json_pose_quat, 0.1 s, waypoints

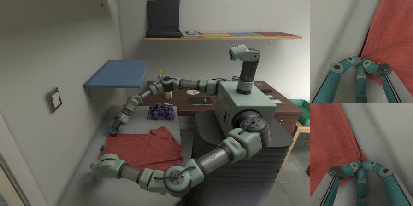R 750 -122 809, 54 47 -69, 66 -75 0, 1, tips 0 -8 148, 7 6 148, -7 5 148. L 751 186 809, 51 -49 -71, -69 -72 0, 0, tips 0 5 148, 10 -6 149, -6 -3 149. Base. Camera 411 806 1543, 5 -88 -48, -100 -5 -2
{"right": {"position": [0.750, -0.122, 0.809], "rotation": [0.138, -0.862, -0.323, -0.365], "gripper": 0.001, "thumb": [0.000, -0.008, 0.148], "index": [0.007, 0.006, 0.148], "middle": [-0.007, 0.005, 0.148]}, "left": {"position": [0.751, 0.186, 0.809], "rotation": [0.143, 0.857, -0.344, 0.355], "gripper": 0.000, "thumb": [0.000, 0.005, 0.148], "index": [0.010, -0.006, 0.149], "middle": [-0.006, -0.003, 0.149]}, "base": [0.000, 0.000, 0.000]}

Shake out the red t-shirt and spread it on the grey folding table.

{"right": {"position": [0.762, -0.120, 0.799], "rotation": [0.121, -0.876, -0.302, -0.357], "gripper": 0.033, "thumb": [0.000, 0.019, 0.129], "index": [-0.024, -0.014, 0.120], "middle": [0.024, -0.013, 0.120]}, "left": {"position": [0.763, 0.190, 0.798], "rotation": [0.125, 0.875, -0.324, 0.337], "gripper": 0.042, "thumb": [0.000, -0.023, 0.129], "index": [-0.026, 0.015, 0.119], "middle": [0.029, 0.017, 0.117]}}
